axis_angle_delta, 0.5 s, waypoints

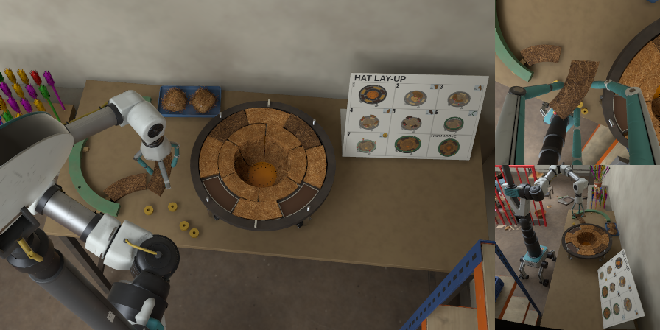R 191 -539 167, 0 0 -100, -99 -13 0, 64, tips 0 -39 199, 33 19 199, -34 18 200. Base. Camera -336 156 1748, 17 -44 -88, -95 -31 -2

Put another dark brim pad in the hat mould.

position: -6.2 -0.2 2.6; rotation: 0.00 0.01 -1.00 50.1; gripper: 4.8; thumb: 0.0 0.5 0.0; index: -0.3 -0.2 0.0; middle: 0.5 -0.3 -0.1
base: -0.1 0.0 0.0
